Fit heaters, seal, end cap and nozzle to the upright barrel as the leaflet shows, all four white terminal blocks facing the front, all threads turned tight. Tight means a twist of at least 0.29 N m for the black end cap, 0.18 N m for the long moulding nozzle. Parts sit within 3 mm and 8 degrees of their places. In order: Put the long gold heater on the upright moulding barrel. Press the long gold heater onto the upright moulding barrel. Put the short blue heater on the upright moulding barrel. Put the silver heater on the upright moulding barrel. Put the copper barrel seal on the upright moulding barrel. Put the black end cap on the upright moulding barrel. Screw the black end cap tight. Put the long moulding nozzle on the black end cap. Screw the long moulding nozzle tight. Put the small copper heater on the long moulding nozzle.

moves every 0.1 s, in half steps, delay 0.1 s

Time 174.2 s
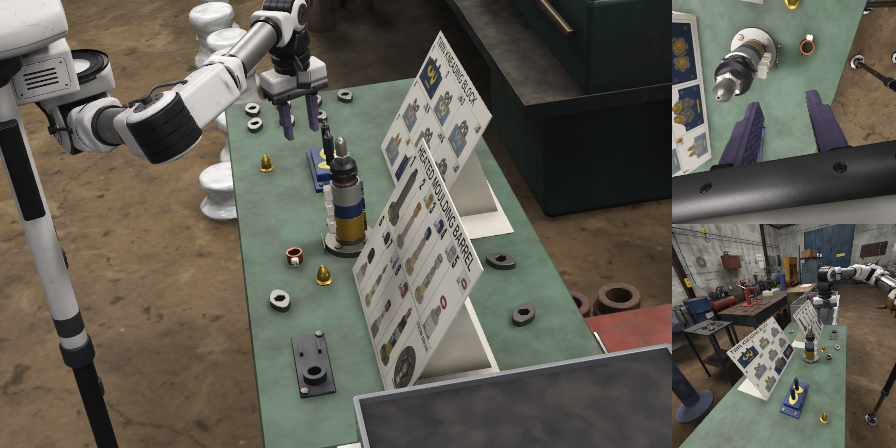C533 R460731674502600500418501442041e420681595

R404506460499412502500e440542451
R414514463499412502500e442548455
R439534474499410502505e460550468
R473560486499410502500e480544481
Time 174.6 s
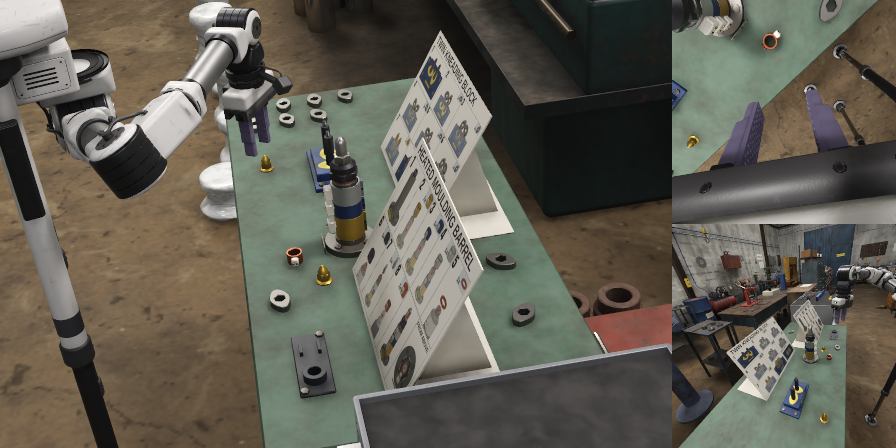C533 R442733666501600500468500405041e406689585

R501580498499412502500e499534493
R516590504499412502500e514546498
R524596510500412500500
R530598511501412498500
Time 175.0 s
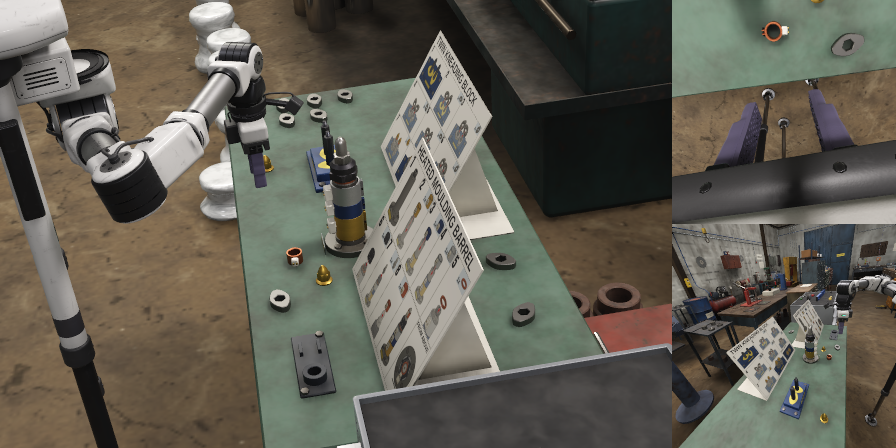C533 R443753666500600500540500408046e407702583

R532600512501414498500
R532602512500414500500
R529600513500418500500
R527596509501424498500
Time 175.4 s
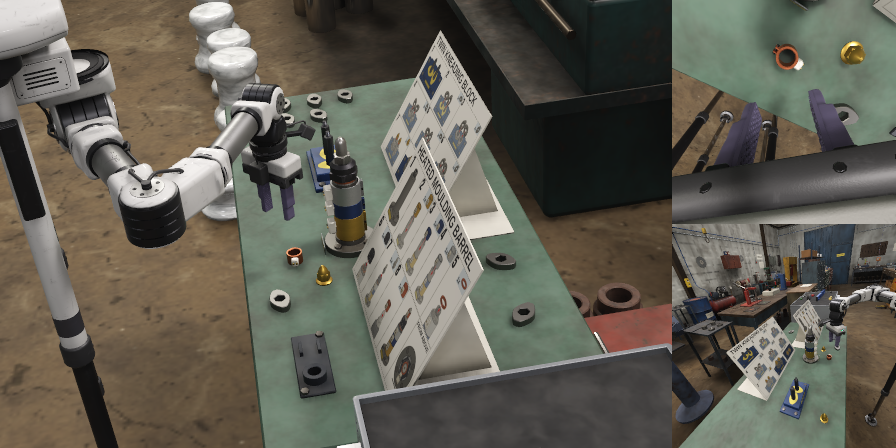C533 R449774669499600500586501448046e412714586

R521582506501438498500
R513562505501456498500
R507536504501474498500
R502514501
